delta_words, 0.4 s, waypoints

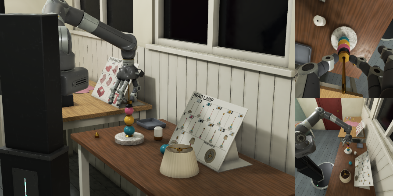R -96 520 2231, 0 100 0, -71 0 -71, 24, tips 0 -25 176, 30 94 176, 0 23 178, -30 94 176. Base. Camera 749, 0 23 97, 100 0 0

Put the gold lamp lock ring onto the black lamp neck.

R near 1 cw 27 close 14t500502499i500500500m500496499 B500500500
